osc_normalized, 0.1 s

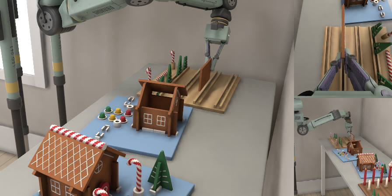R 785 134 104, 0 -50 -87, -100 1 0, 7. Base. Camera 1005 -1017 474, -34 85 -40, 92 39 3

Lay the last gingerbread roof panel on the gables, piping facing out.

[-0.016, -0.042, 0.115, -0.005, 0.019, 0.041, 0.89, 0.000, 0.000, 0.000]
